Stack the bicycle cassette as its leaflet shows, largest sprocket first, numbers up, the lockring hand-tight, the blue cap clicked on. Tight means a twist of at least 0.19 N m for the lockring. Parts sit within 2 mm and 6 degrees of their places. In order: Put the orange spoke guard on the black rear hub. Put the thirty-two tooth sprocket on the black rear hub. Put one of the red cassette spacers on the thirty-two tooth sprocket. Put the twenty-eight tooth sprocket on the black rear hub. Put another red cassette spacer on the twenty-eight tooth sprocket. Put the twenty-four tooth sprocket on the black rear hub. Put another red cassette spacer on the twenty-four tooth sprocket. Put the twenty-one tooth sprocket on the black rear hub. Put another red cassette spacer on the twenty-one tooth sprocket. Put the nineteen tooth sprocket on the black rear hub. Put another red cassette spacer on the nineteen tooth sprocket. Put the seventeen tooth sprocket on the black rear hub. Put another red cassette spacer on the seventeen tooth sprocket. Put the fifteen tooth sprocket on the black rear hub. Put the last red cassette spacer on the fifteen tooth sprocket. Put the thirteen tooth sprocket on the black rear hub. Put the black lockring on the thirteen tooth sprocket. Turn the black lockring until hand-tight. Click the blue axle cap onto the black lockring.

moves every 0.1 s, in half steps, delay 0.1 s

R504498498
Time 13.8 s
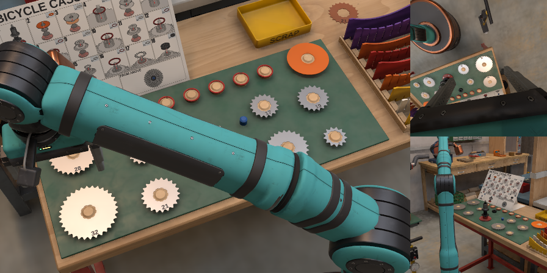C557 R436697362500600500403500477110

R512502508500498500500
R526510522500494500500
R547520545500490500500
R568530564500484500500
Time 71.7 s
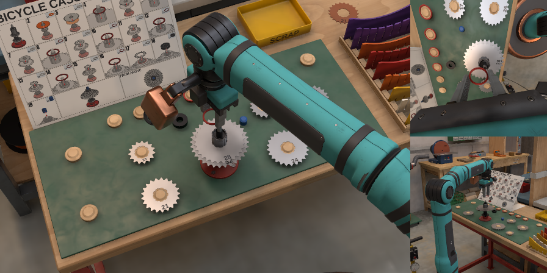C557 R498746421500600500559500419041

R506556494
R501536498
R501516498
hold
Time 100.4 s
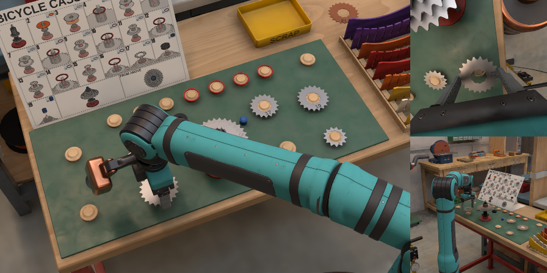C557 R466773397500600500536500407083

R526378515
R546386525
R570410542
R589434554
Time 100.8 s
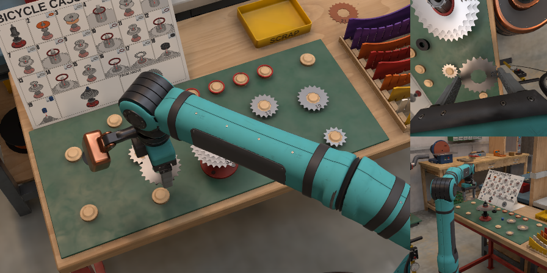C557 R471752401500600500536500407083

R603460561
R607478564
R605492563
R595502559
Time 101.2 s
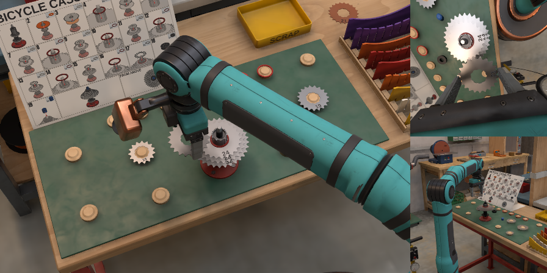C557 R486746411499600500536500407083

R570522542
R541542525
R518556509
R506554502
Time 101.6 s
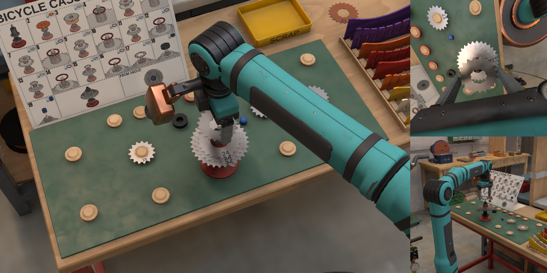C557 R499749419500600500536500407083

R504536498
hold
R501502498
hold
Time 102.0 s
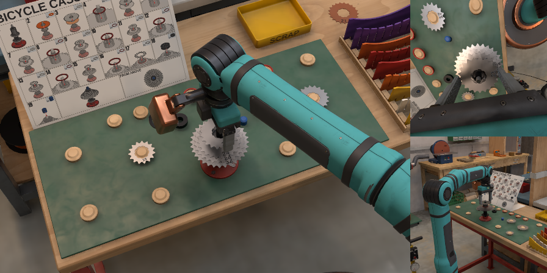C557 R500757420500600500536500407083

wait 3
R501502498
R501506498
R501506498
hold
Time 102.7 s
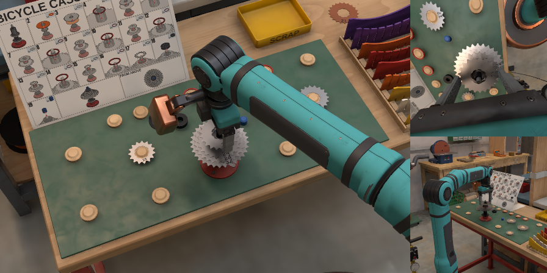C557 R500758420500600500536500407083

R504502498
R504502498
R501504498
R501506498
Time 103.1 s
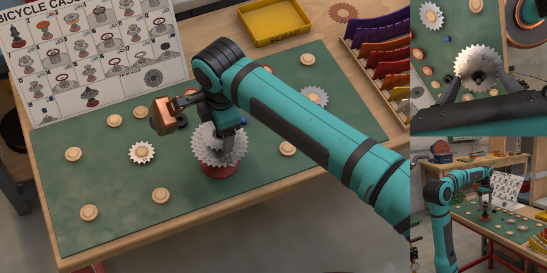C557 R500758420500600500536500407083

R501510498
R501510498
R501510498
R501510498
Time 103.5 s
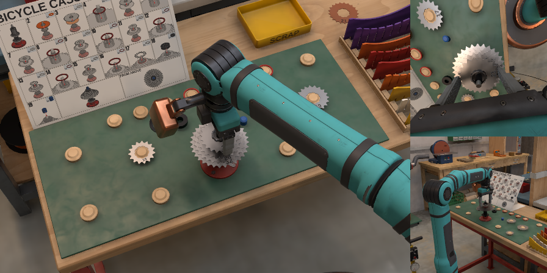C557 R500760420500600500536500407083

R501510498
R501510498
hold
hold
